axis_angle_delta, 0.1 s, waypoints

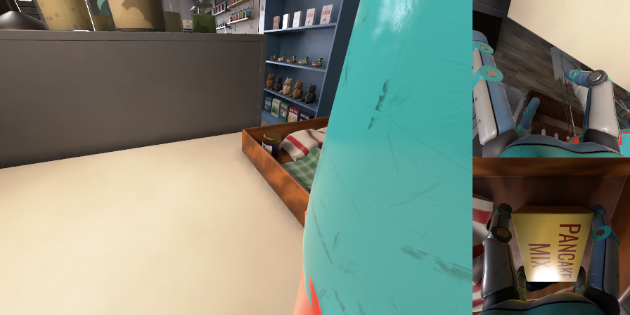R 7 -630 31, 0 0 -100, -10 100 0, 126, tips 0 -75 122, 74 0 123, 0 74 123, -73 0 123. L 350 202 228, 0 -1 -100, 59 -81 1, 58, tips 0 35 123, 97 0 108, 0 -36 123, -96 0 108. Base. Head -59 31. Camera 121 -77 295, 43 -73 -52, -86 -51 0

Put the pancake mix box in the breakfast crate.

right position: 0.0 0.0 0.2; thumb: 0.0 0.2 0.1; index: -0.1 0.0 0.0; middle: 0.0 -0.1 0.1; ring: -0.1 0.0 0.0
left position: 0.0 0.0 0.0; rotation: 0.04 -0.07 1.00 0.2; gripper: 5.9; thumb: 0.0 0.0 0.0; index: -0.1 0.0 0.0; middle: 0.0 0.0 0.0; ring: 0.1 0.0 0.0
base: -0.1 0.0 0.1
head: 0.2 0.0
